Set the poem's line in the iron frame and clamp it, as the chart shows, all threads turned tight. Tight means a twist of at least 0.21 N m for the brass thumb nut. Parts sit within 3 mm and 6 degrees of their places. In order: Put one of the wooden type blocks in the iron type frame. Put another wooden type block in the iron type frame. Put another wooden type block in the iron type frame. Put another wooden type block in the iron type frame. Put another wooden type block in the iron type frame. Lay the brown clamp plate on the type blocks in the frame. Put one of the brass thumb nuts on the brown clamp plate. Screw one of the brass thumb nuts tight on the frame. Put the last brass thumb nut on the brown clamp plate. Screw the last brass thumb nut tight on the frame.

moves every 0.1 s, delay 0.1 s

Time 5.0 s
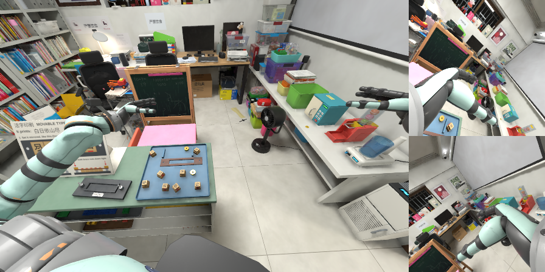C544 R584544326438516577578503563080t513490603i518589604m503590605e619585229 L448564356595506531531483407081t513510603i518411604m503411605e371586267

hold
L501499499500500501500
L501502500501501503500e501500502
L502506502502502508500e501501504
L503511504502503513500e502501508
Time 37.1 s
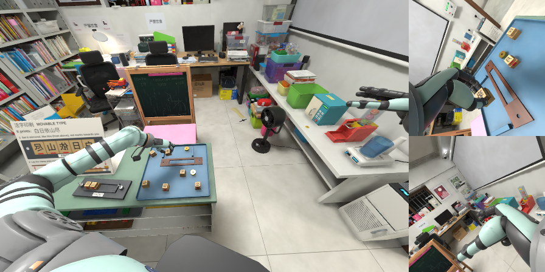C544 R584544326438516577578503563080t513490603i518589604m503590605e619585228 L442634361500596527400502495019t513477604i518446605m503445605e379583290

L477498489499541512500
L476498489499541513500
L475498488499541514500
L475498488498540514500
L474497487498540513500
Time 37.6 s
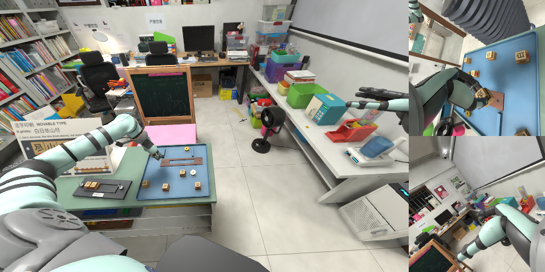C544 R584544326438516577578503563080t513490603i518589604m503590605e619585228 L430635355499596527422482560019t513477604i518446605m503445605e380578296

L472498486498540513500
L470498486497540514500
L467498484497539514500
L462498482496537514500
L454498478495525510500
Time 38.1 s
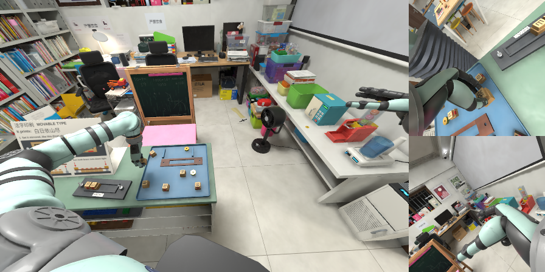C544 R584544326438516577578503563080t513490603i518589604m503590605e619585228 L411634346494597525498475597019t513477604i518446605m503445605e379570298

L447498475493512506500
L443498473490505502500
L443499474488501498500
L446501476488500496500
L452503478490500495500
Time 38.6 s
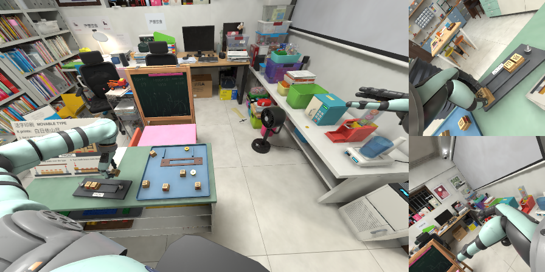C544 R584544326438516577578502563080t513490603i518589604m503590605e619585229 L382635332497600508510493599019t513477604i518446605m503445605e372561288

L462506481494500496500e495503490
L471510486496500498500e497509491
L483512491
L493513496
L498509498
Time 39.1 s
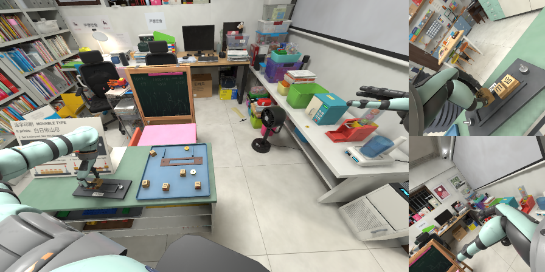C544 R584543326438516577578503563080t513490603i518589604m503590605e619585229 L368641326501600500509499600019t513477604i518446605m503445605e371564285

L500505498
L501502499
L501500499
hold
hold
L500498499
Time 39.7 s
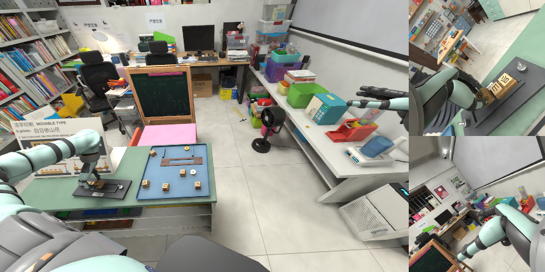C544 R584543326438516577578503563080t513490603i518589604m503590605e619585229 L368643326501600501509499600019t513477604i518446605m503445605e371566285

hold
L501498499
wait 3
L501498498
L502499498501499501500
L502501498
L501503498
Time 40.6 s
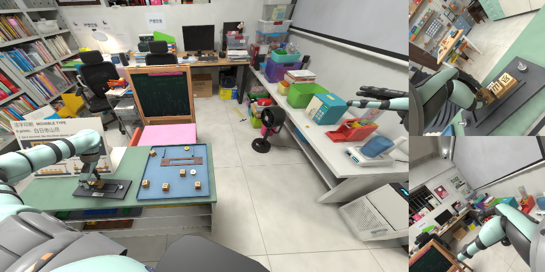C544 R584543326438516577578503563080t513490603i518589604m503590605e619585229 L369643325500600501509499600019t513477604i518446605m503445605e371566284

L500504499
L500504499
L500504499
L500503499
L500503499
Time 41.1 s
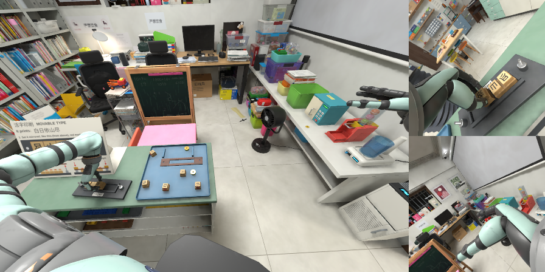C544 R584543326438516577578503563080t513490603i518589604m503590605e619585229 L369646325500600501508499600019t513477604i518446605m503445605e371568284

L500503499
L500503499
L499503499
L498501499
L498500499
